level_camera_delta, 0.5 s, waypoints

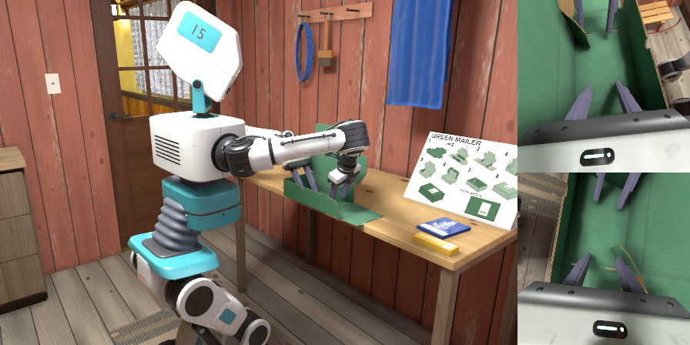R 307 560 1481, -5 88 48, 79 -26 56, 60. L 211 577 1613, 34 81 -47, -81 0 -59, 55. Base. Camera 1357, 0 29 96, 100 1 0

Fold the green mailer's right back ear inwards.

R506458502500500501500 L498521499502500502501 B500500501
